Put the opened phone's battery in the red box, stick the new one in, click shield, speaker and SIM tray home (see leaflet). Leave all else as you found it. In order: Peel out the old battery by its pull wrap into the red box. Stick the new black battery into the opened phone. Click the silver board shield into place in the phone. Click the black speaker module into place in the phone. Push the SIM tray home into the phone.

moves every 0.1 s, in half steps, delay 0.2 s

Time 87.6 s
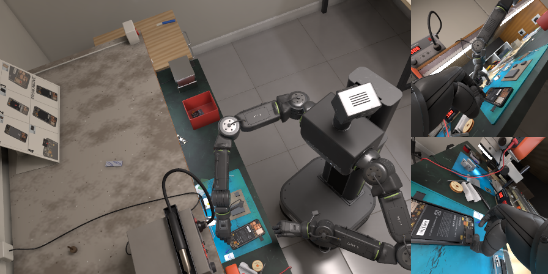C558 R459905366500600493495493400015t514521596i514560596m504538568r492533558l482533551e470844464 L509893368439579510578562488000t518463568i515462604m505463563r492466556l481468550e623873332

Rt498482489i502511495m500542494r499555501l493565499
Rt500493494i502505497r502525492l495541483
Ri502506497r502510494l501516486
R502498503t501501501i502502500m500497502r501499502l503496503
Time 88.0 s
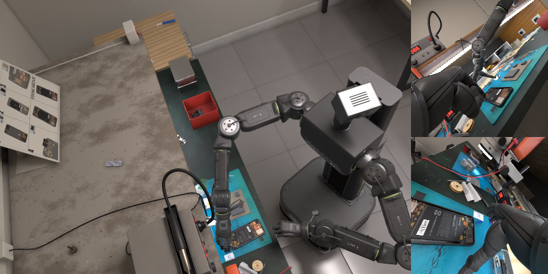C558 R459905366500600493495493400080t512472592i515604593m504607593r488600594l474589584e470844464 L509893368439579510578562488000t518463568i515462604m505463563r492466556l481468550e623873332

R511498505501496502500t500508507i501494506m500491508l503495505
R524496508501490502500t500509508i500495505m500495505r500497503l501499501
R547494512503480501500t500504502i500498501m499500500r500497502l500501499e499494506
R565494515503470501500t500497497i500497501m500498501l501498502e499492506
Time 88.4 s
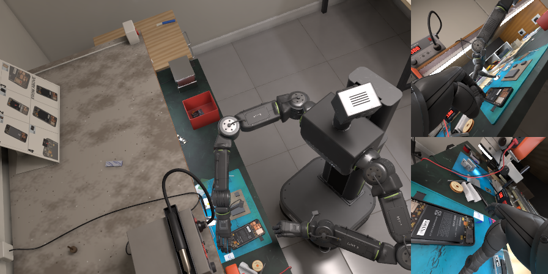C558 R460905366500600493496493400080t513472592i518607592m504607594r490605592l476598577e470844464 L509893368439579510578562488000t518463568i515462604m505463563r492466556l481468550e623873332

R580492519506464501500t500500499i500494504m500494504r500495504e499494506
R588492521506460501500i500497503m500495504r500496503e499498506
R594492522506458501500t500503502i500497503m500496503e499502503
R593494520506458501500t500503502i500498501e501502494
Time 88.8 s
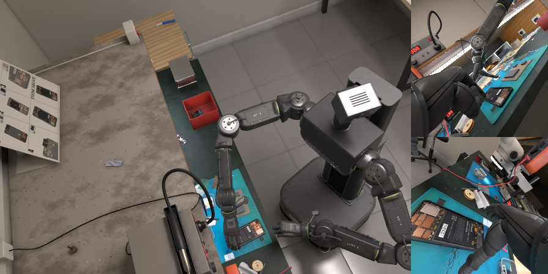C558 R469904368500600495511495401080t513475594i517602596m504603597r490602595l476598578e470843465 L509893368439579510578562488000t518463568i515462604m505463563r492466556l481468550e623873332

R581500518506464501500t500503502m500499500
R566506516504470499500i500497501m500498500
R544512512503480498500t500499500i501500500m500499500
R523512506t500501500i500501500
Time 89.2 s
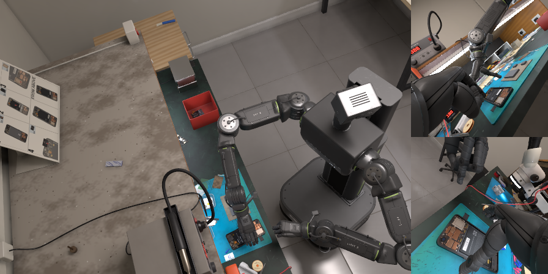C558 R484903371499600498534499406080t513479597i517598599m503599600r490599597l477596579e470842465 L509893368439579510578562488000t518463568i515462604m505463563r492466556l481468550e623873332

R509508503502496499500t500505502i500499501m500499501
Rt500507503i500497501
Rt500499500i500500499m500501500
Ri500501500
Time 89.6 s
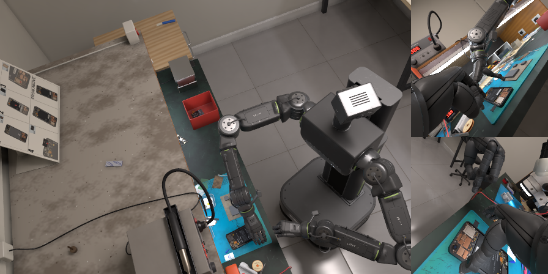C558 R490905372500600500542500409080t513481598i518598599m504598600r490599597l477596579e470844464 L509894368439579510578562488000t518463568i515462604m505463563r492466556l481468550e623873332

Ri500502499
R501502502
R501514502
R501526502
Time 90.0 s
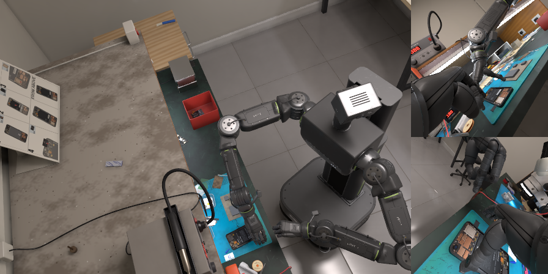C558 R490905372500600500542500409080t513481599i518598599m503599600r490599597l477596579e470844464 L509893368439579510578562488000t518463568i515462604m505463563r492466556l481468550e623873332

R501530502
R500528500t500504502i500500501m500497502r500497502l500497502
R499518503t500506503i500497502m500495503r500495503l500495504
R499510506i500496503m500495503r500495503
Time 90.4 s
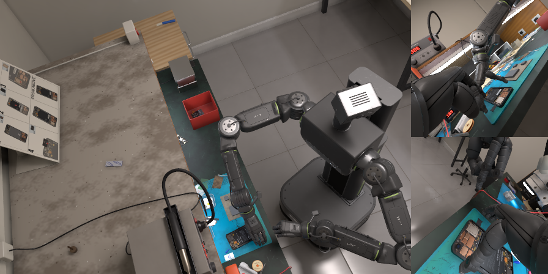C558 R490909372500600500542500409080t513480598i518598599m503599600r490599597l477596579e470846464 L509893368439579510578562488000t518463568i515462604m505463563r492466556l481468550e623873332

Ri500494503m500495503r500494503l500495503
R498500508i500495503m500494503r500495503l500495504
R498498508t500501501i500495503m500493503r500495502l500495503
R497498509t500504502i500499501m500492502r500495501l500498502
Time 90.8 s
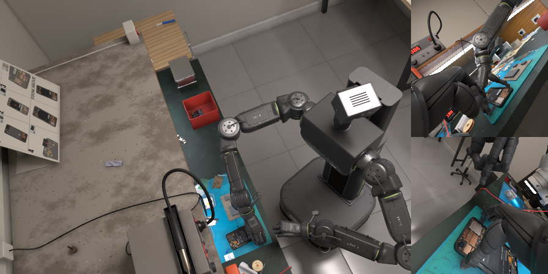C558 R490911373500600500542500409080t512486601i518594601m503596602r490594600l477591584e470848464 L509893368439579510578562488000t518463568i515462604m505463563r492466556l481468550e623873332

Ri500500499m500492501r500495500
R498500508t501503501m500493501r500495500l500499501
R498498508t501507502i500494502m500497501r500498500l500498501
R498498508t500520504i500489503m500495501
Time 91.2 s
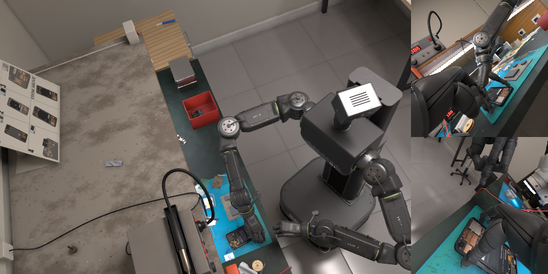C558 R490911373500600500542500409080t512487602i518592603m503592604r490587602l477587586e470848465 L509893368439579510578562488000t518463568i515462604m505463563r492466556l481468550e623873332

R497498507t501533503i499483504m500491501
R499498506t500533501m500489501
Rt500533500i500483501m500488501r500498500l500499501
Rt500532499i500481500m500492500r500494500l500495503
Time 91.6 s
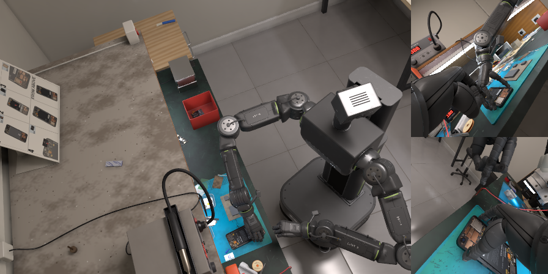C558 R489910374500600500542500409074t513498605i517582606m503587605r490585602l477585587e469847466 L509893368439579510578562488000t518463568i515462604m505463563r492466556l481468550e623873332

Ri500481501
Rm500494500
Ri500481501r500496501
hold
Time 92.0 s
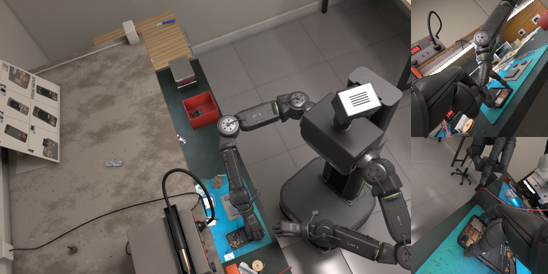C558 R489910375500600500542500409070t513500606i517582606m503582605r490582602l477581589e469847466 L509893368439579510578562488000t518463568i515462604m505463563r492466556l481468550e623873332

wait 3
Rt500516501i500491501m500497500r500498500
Rt501500500i499500500m500499500r501500500
Rt500499500i500501500m500501500r500501500l500501500
Rt500499500i500501500m500502500r500502500l500502499
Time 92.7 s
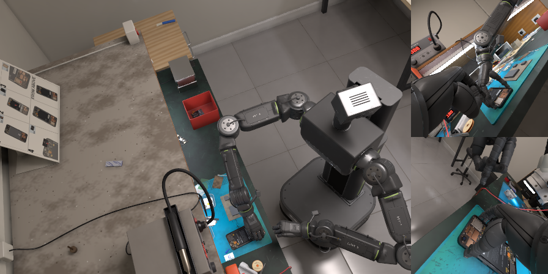C558 R489910375500600500542500409070t513499606i518582606m503582605r490581602l477580590e469847466 L509893368439579510578562488000t518463568i515462604m505463563r492466556l481468550e623873332

Rt500499500i500502500m500503500r500503500l500502499
Rt500499500i500502500m500504500r500503500l500503499
Rt500492497i500506498m500509499r500508499l499510495
Rt500492497m500510499
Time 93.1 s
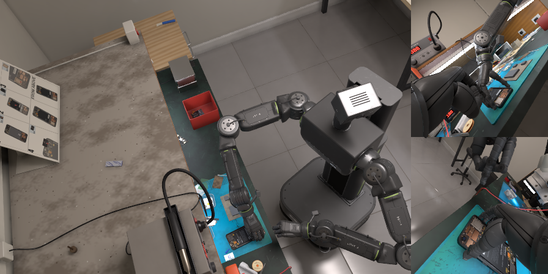C558 R489910375500600500542500409075t513497605i518585606m503584605r490584602l477580590e469847466 L509893368439579510578562488000t518463568i515462604m505463563r492466556l481468550e623873332

Rm500508498l500506496
Rt500496499m500501500
Rm500498500r500501500
Ri500503499
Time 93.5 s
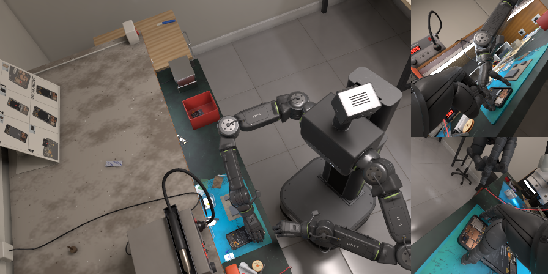C558 R489910375500600500542500409080t513490603i518588605m503594604r490591602l476589585e469847466 L509893368439579510578562488000t518463568i515462604m505463563r492466556l481468550e623873332

R499498503
R499494503
R499486503
R499476503e500484500
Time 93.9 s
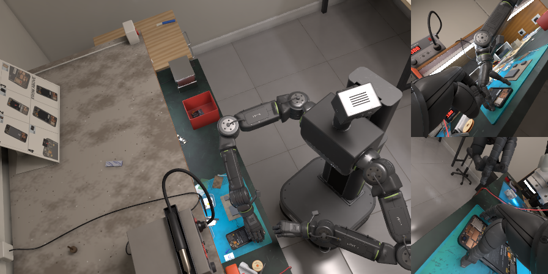C558 R489910375500600500542500409080t513487603i518590604m503592604r490592601l476589584e469847466 L509893368439579510578562488000t518463568i515462604m505463563r492466556l481468550e623873332

R502462506497502499500
R506448513494504499500
R514440524489512498500
R521434539481518496500
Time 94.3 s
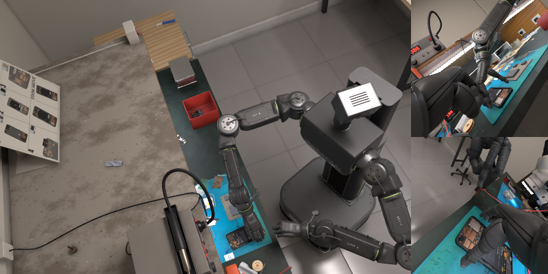C558 R489907375500600500542500409080t513488603i518591604m503592604r490592601l476589584e469845467 L509893368439579510578562488000t518463568i515462604m505463563r492466556l481468550e623873332

R525436553476526492500e492454582
R530436559470530491500e496458592
R534438562469532489500e500472594
R536440562469530489500e499504597
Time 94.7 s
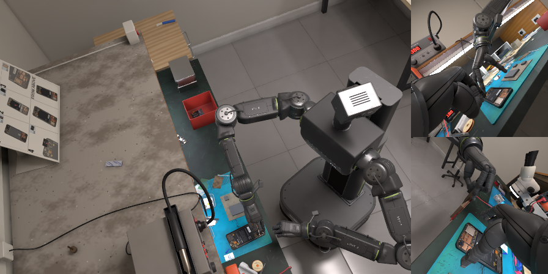C558 R491896380501599490533490406080t513488603i518591604m503592604r490592601l476589584e468838477 L509894368439579510578562488000t518463568i515462604m505463563r492466556l481468550e623873332

R534448554475526490500e501520581
R525460541478520493500e502526561
R517476525487514494500
R508488512
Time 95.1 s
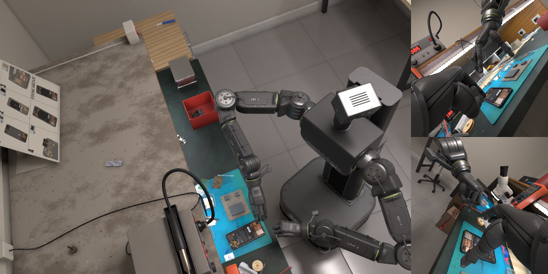C558 R497886390503596472515472405080t513488603i518591604m503592604r490592601l476589584e468836493 L509893368439579510578562488000t518463568i515462604m505463563r492466556l481468550e623873332

R503496505
hold
hold
hold
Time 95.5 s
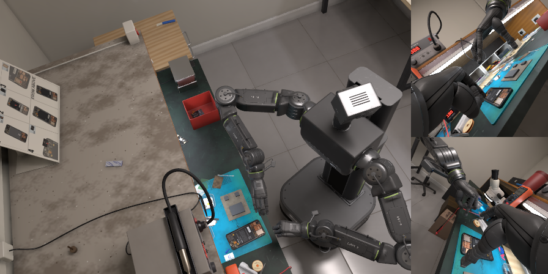C558 R499883392503594466508466406080t513488603i518591604m503592604r490592601l476589584e468839498 L509893368439579510578562488000t518463568i515462604m505463563r492466556l481468550e623873332

hold
hold
hold
hold
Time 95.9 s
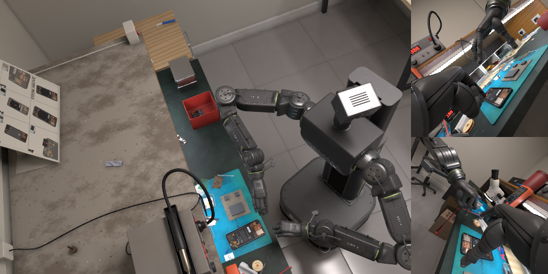C558 R499883392503594466508466406080t513488603i518591604m503592604r490592601l476589584e468839498 L509893368439579510578562488000t518463568i515462604m505463563r492466556l481468550e623873332

hold
hold
hold
hold
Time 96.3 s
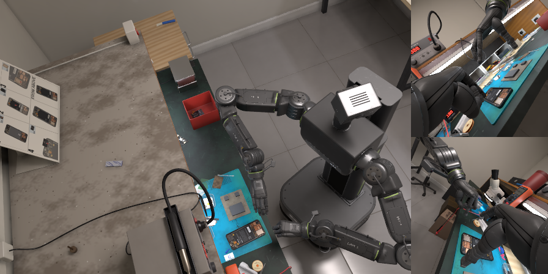C558 R499883392503594466508466406080t513488603i518591604m503592604r490592601l476589584e468839498 L509893368439579510578562488000t518463568i515462604m505463563r492466556l481468550e623873332

done
